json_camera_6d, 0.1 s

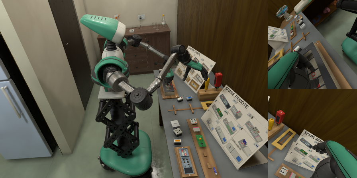R 359 -66 1112, 11 82 56, 99 -9 -5, 96, tips 15 -12 123, 21 106 124, 4 106 125, -13 107 122, -28 104 102. L 303 -52 1691, 12 82 55, -1 -56 83, 9, tips 15 -30 124, 16 -64 125, 6 -45 63, -10 -43 56, -22 -42 51. Base. Camera 993, -10 -82 -56
{"right": {"position": [0.359, -0.066, 1.112], "rotation": [-0.009, -0.562, 0.827, 0.994, -0.093, -0.052], "gripper": 0.096, "thumb": [0.015, -0.012, 0.123], "index": [0.021, 0.106, 0.124], "middle": [0.004, 0.106, 0.125], "ring": [-0.013, 0.107, 0.122], "little": [-0.028, 0.104, 0.102]}, "left": {"position": [0.303, -0.052, 1.691], "rotation": [-0.992, 0.110, 0.057, -0.014, -0.555, 0.832], "gripper": 0.009, "thumb": [0.015, -0.030, 0.124], "index": [0.016, -0.064, 0.125], "middle": [0.006, -0.045, 0.063], "ring": [-0.010, -0.043, 0.056], "little": [-0.022, -0.042, 0.051]}, "base": [0.000, 0.000, 0.000]}

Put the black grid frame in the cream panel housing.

{"right": {"position": [0.360, -0.066, 1.112], "rotation": [-0.009, -0.562, 0.827, 0.994, -0.092, -0.052], "gripper": 0.096, "thumb": [0.015, -0.012, 0.123], "index": [0.021, 0.106, 0.124], "middle": [0.004, 0.106, 0.125], "ring": [-0.013, 0.107, 0.122], "little": [-0.028, 0.104, 0.102]}, "left": {"position": [0.302, -0.052, 1.691], "rotation": [-0.992, 0.109, 0.056, -0.014, -0.556, 0.831], "gripper": 0.009, "thumb": [0.015, -0.029, 0.124], "index": [0.016, -0.064, 0.125], "middle": [0.006, -0.045, 0.063], "ring": [-0.011, -0.043, 0.056], "little": [-0.022, -0.042, 0.051]}, "base": [0.000, 0.000, 0.000]}
